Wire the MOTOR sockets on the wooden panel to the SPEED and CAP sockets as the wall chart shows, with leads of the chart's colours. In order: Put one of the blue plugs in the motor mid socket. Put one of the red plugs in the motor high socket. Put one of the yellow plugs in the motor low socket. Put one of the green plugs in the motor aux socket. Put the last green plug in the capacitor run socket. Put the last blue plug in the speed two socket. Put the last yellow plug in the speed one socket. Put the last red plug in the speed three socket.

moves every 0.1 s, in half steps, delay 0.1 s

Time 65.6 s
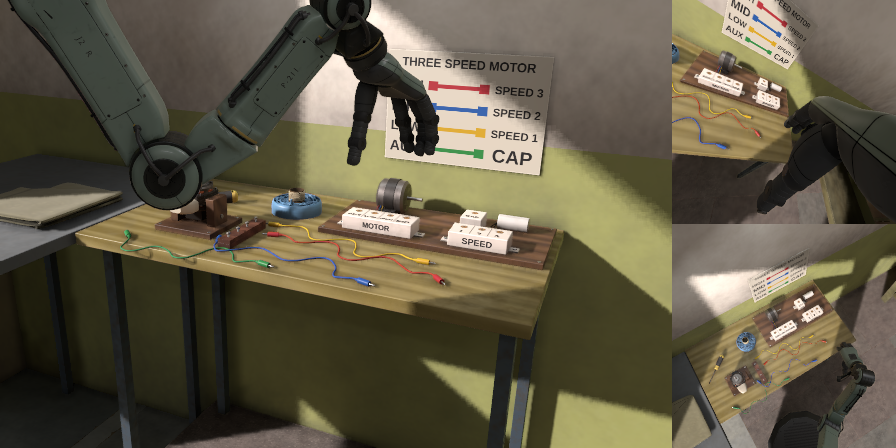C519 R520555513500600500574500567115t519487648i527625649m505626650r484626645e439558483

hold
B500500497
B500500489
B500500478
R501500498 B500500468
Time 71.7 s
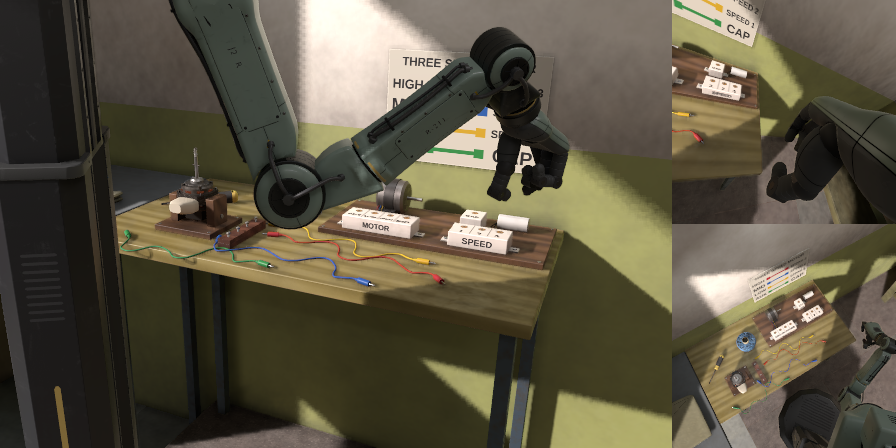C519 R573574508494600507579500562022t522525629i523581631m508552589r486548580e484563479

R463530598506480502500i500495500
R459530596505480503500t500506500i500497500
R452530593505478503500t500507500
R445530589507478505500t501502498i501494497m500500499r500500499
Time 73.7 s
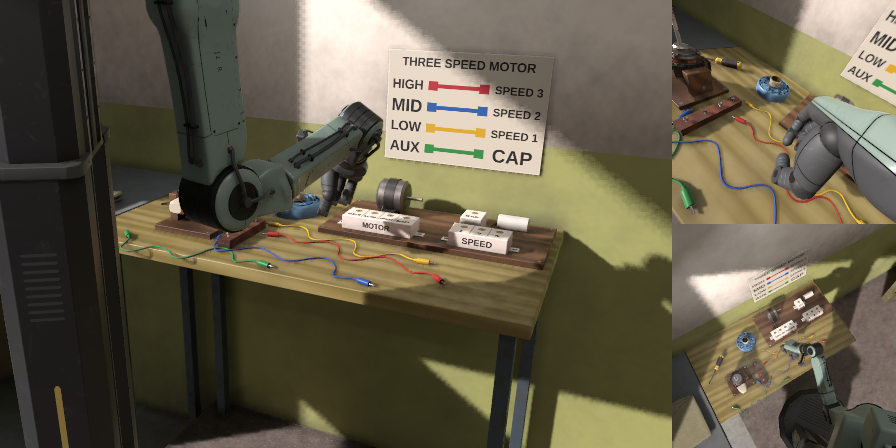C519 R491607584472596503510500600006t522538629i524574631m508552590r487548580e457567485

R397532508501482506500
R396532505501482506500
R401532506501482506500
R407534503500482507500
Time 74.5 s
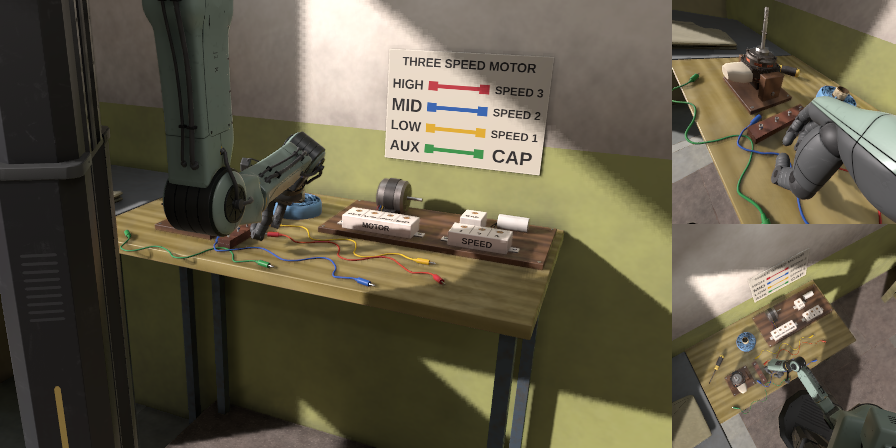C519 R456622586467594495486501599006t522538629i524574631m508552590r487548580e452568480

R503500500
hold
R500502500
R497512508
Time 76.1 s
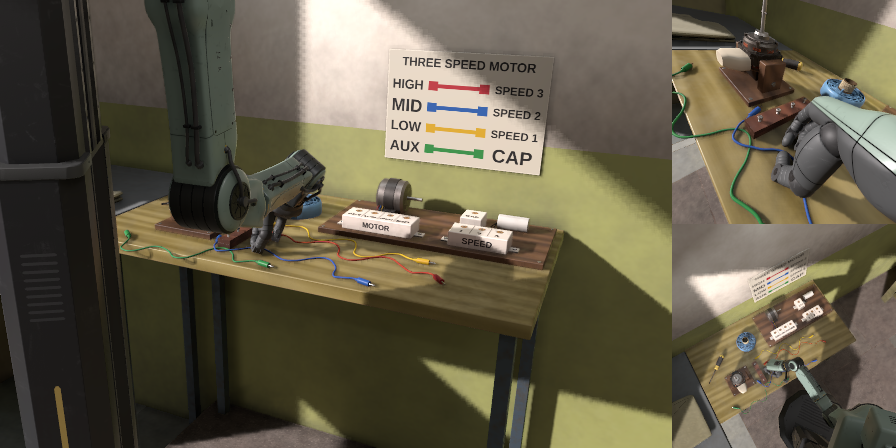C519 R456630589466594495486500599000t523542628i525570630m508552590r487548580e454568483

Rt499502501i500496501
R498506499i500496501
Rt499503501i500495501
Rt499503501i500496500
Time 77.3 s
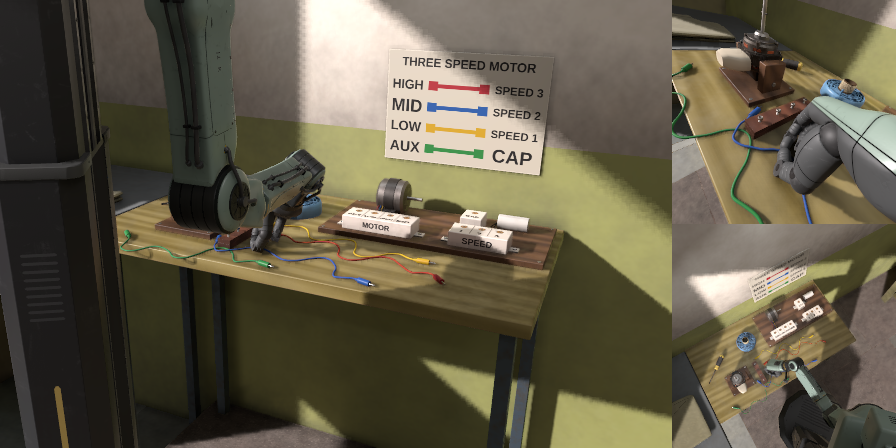C519 R456630589466594495486500599000t523547628i525563631m508552589r487548579e454568483

Rm500500496
Rm500500496r500500497
Rm500500496r500500497
Rm500500496r500500497
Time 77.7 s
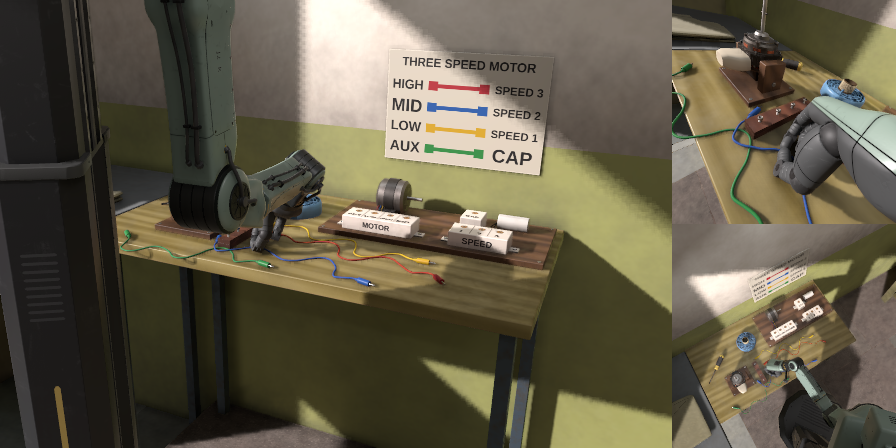C519 R456630589466594496486500599000t523547628i525563631m508552584r487549575e454568483

Rm500500496r500501497
Rm500500496r500501497
Rm500500496r500501497
Rm500501497r500501497
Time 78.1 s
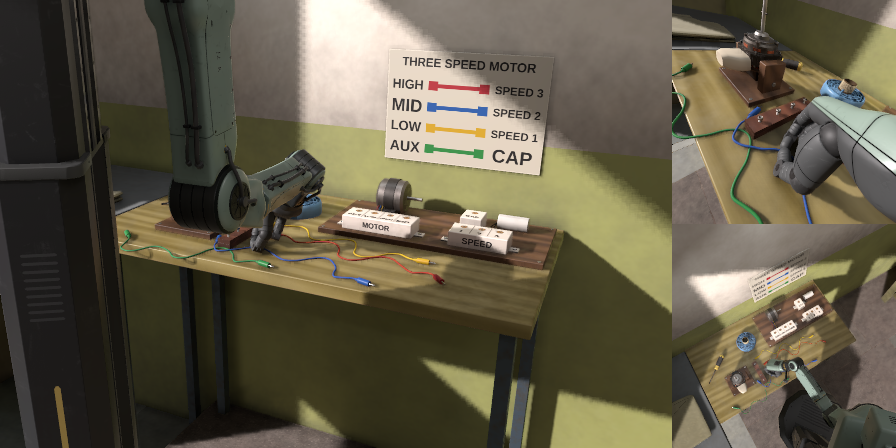C519 R456630589466594496486500599000t523547628i525563631m508553579r487549571e454568483

hold
Rm500501499r500501498
Rr499502499
R500500497
R498488496
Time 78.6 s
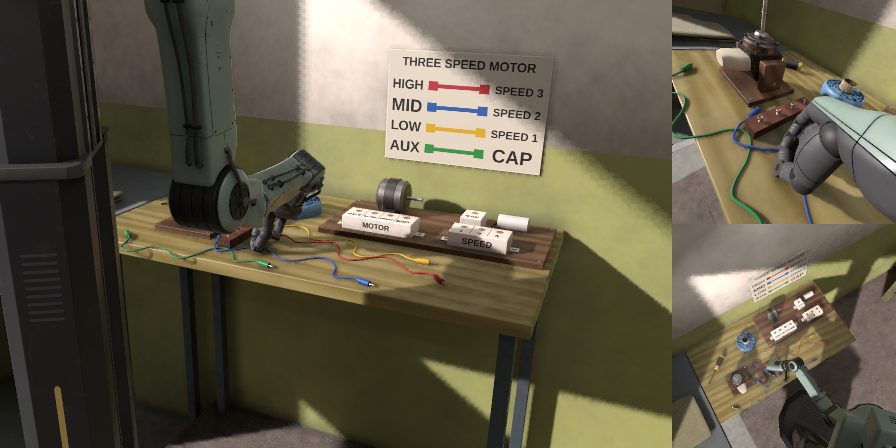C519 R456630589466594495486500599000t523547628i525563631m508554576r486552568e454568483

R496474495
R493466493t500504498i501495497
R490464490t500503499i501497498r500499500
R484460491m500500502r501499501
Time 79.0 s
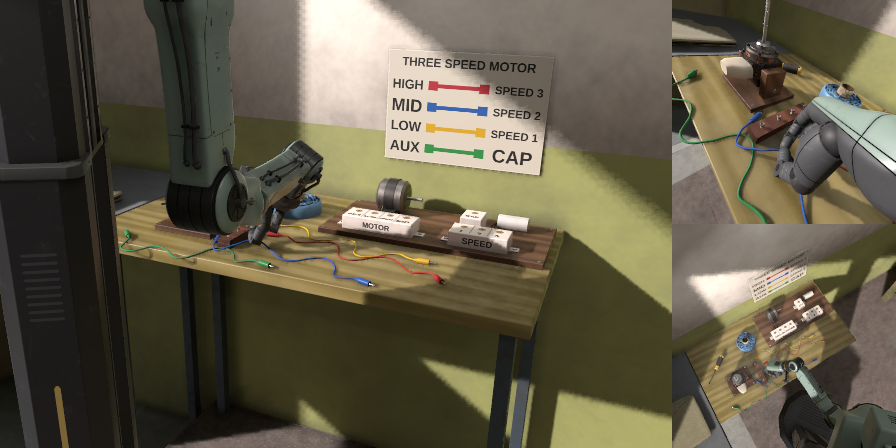C519 R455625588466594495486500599000t523547628i525563631m508554576r486552568e453568481

R481458492r501499502
R479458492m500500503
R475458490i501495497m500500501
R475458490t500504498m500500499
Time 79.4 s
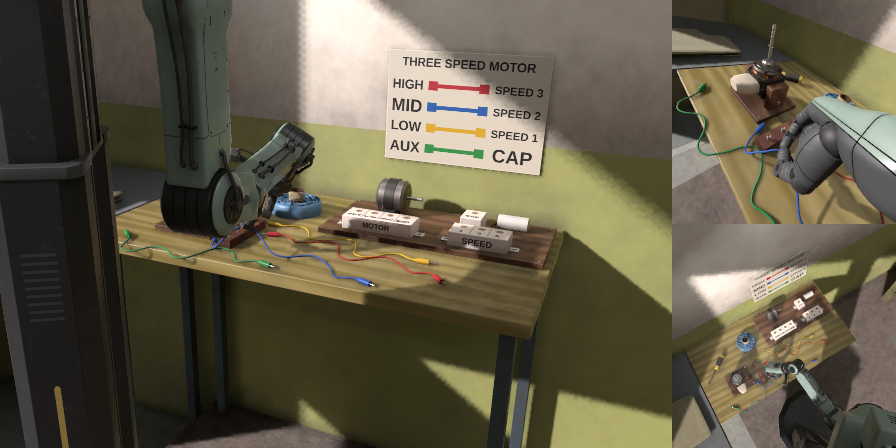C519 R450616586467594495486500599000t523547628i525563631m508554579r487551569e452568478

R478460489t500505498i501494497r500500499
R481466492t500506497i501494496m500500498
R486476495i501493496r499501498
R494488498t500505497i501494496
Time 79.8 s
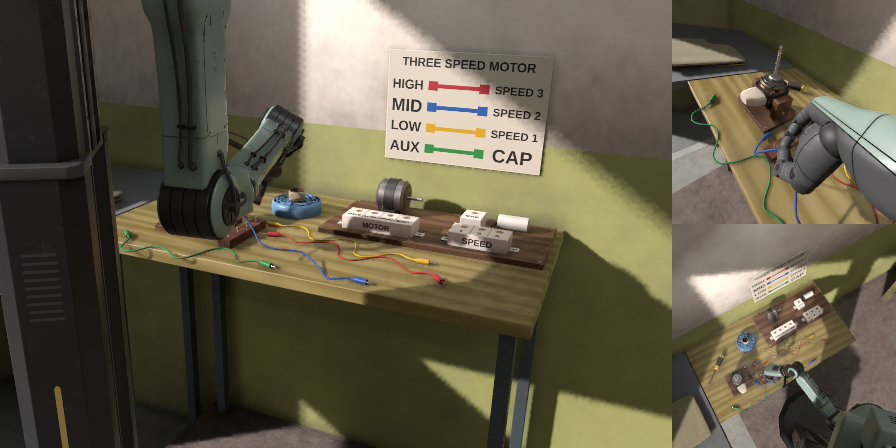C519 R446607584467594495486500599000t523547628i526563631m508554577r487551569e451568475

Rt499503499i500496498
Rm500500501r500499501
Rm500500502r501499502
hold
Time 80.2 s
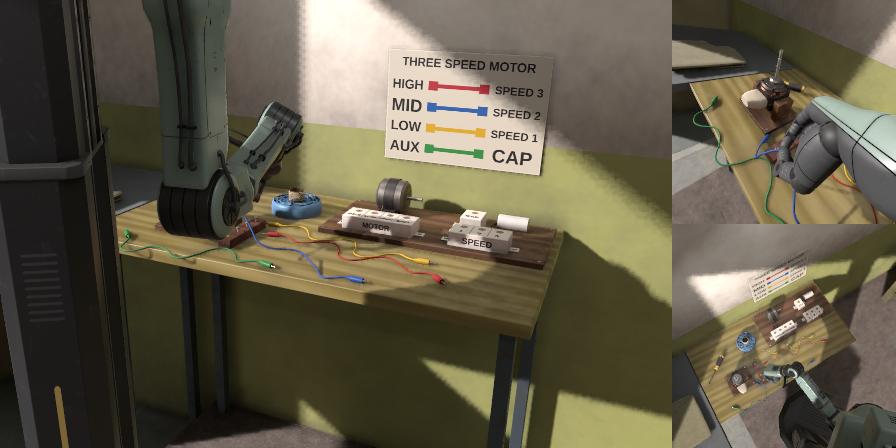C519 R445606584466594495486500599000t523547629i525563631m508554577r486551568e451568475

R498490499m500500502r500499502
R498470496
R498452496
R496442495
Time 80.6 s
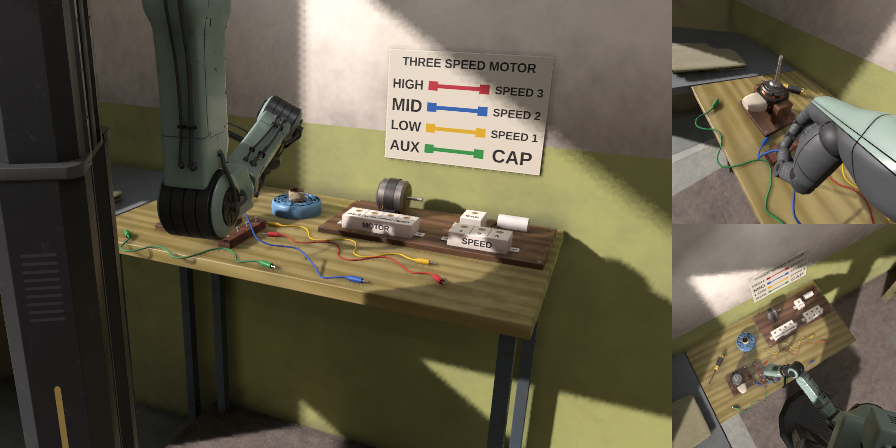C519 R445602583466594495486500599000t523547629i525563631m508554579r486550570e451568475

R496440495
R499438494
R510446497499498502500t500504498i501495497r500501499
R527462500499494502500m500500499
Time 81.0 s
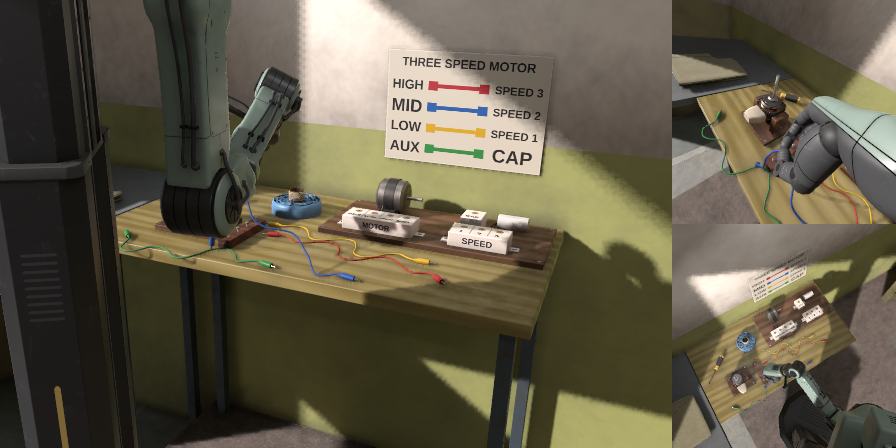C519 R445589582466594495486500599000t523547629i525563631m508554579r486550570e452568477

R542482503500492500500m500500498r500501498
R549504507500492500500
R543524508499492502500
R530538506500492500500m500500499
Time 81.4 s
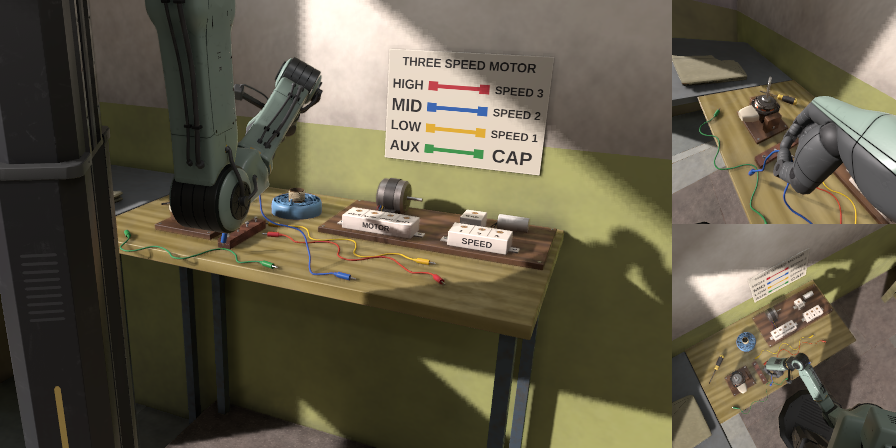C519 R454587583466594494481500598000t523547629i525563631m508554577r486551568e454568483

R521546505498492499500t500505497i501494496r500500499
R521550505498492499500t500506497i501493496
R523548506501490498500
R529546504501490498500
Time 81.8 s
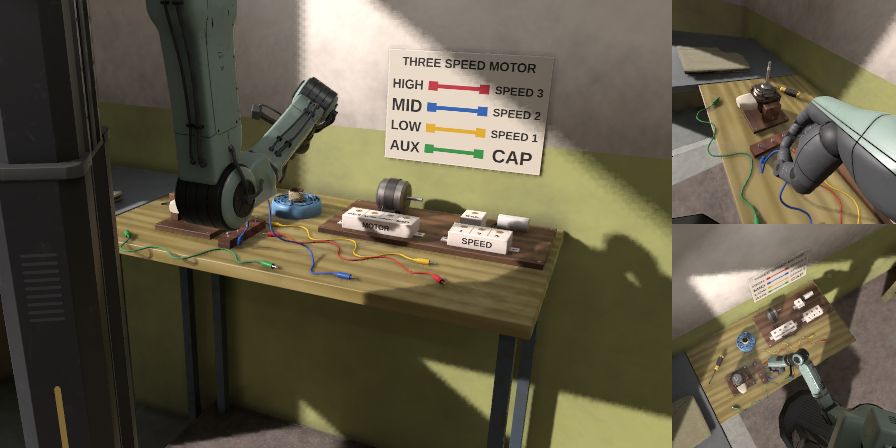C519 R459597584466594491474500597000t523547629i525563631m508554577r486551568e455567486

R535546503500492500500m500501499
R538544502500492500500
R538542502501490498500
R538540502501492498500t500507497
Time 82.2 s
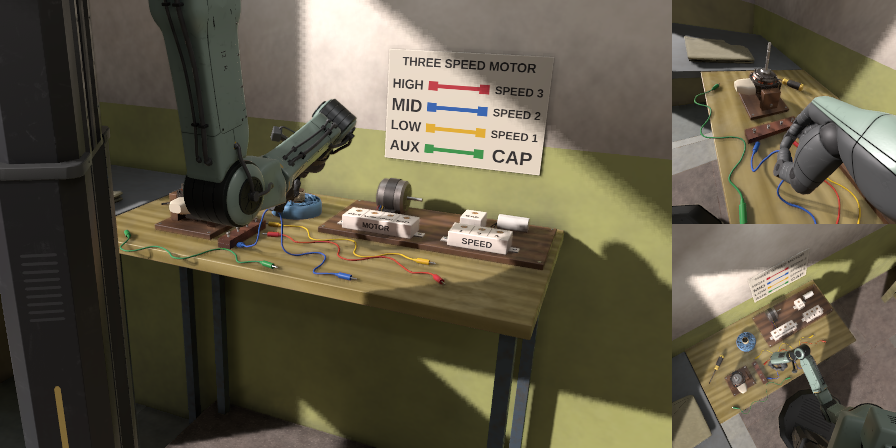C519 R467607584467594489467500594000t523547629i525563631m508554576r486551567e458567489

R536540501500494500500
R533540501500494500500
R532540500501494498500
R530538499501494498500
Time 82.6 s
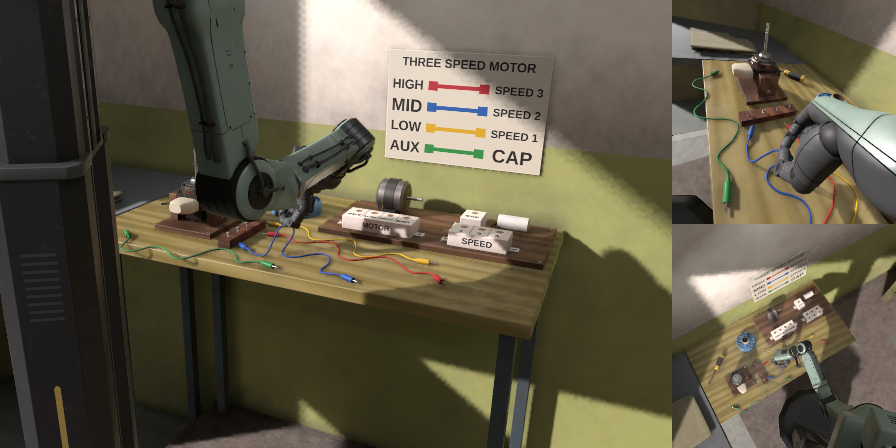C519 R474616584468594487462500592000t523547629i525563632m508555576r486551567e462566493

R528538498498494499500
R528538498498494499500
R529536501501496498500
R527534500501496498500
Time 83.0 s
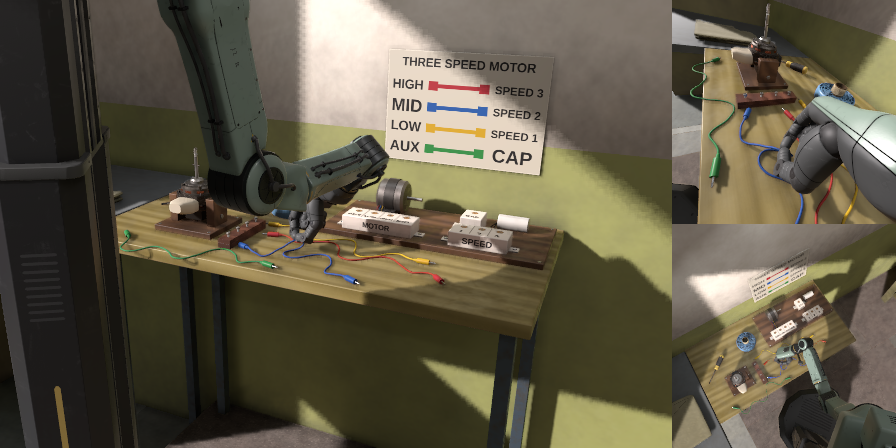C519 R481625584468594485458500591000t523547629i525563632m508555576r486551567e465565497

R520524499
R508512499
Rt500506497
R500500500t500503498i501495497
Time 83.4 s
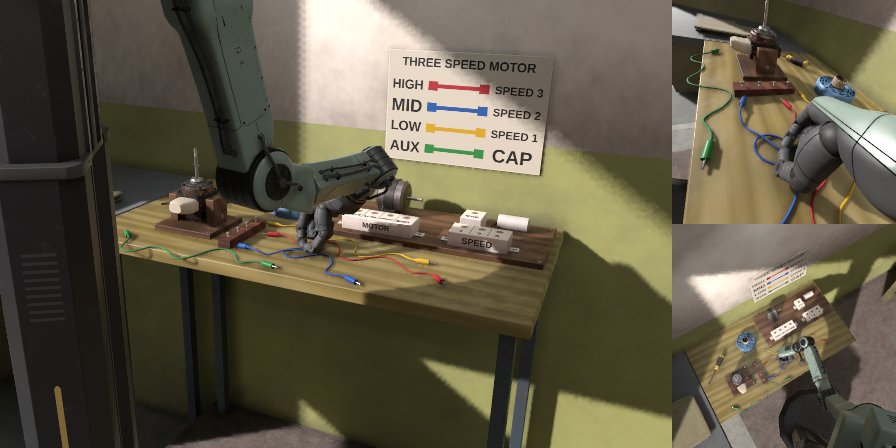C519 R484629584469594485456500590000t523547629i525563632m508555576r486551567e468564500

Ri501496497m500499501r500500501
Rm500499503r500500502
Rr500499502
Rr500499502
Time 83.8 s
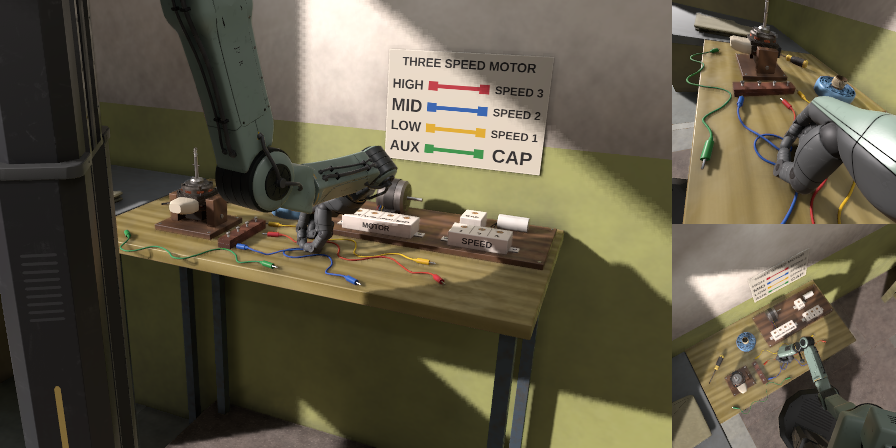C519 R484629584469594485456500590000t523547629i525563631m508554578r486551569e468564500

Rm500500501
hold
Rm500500501
hold
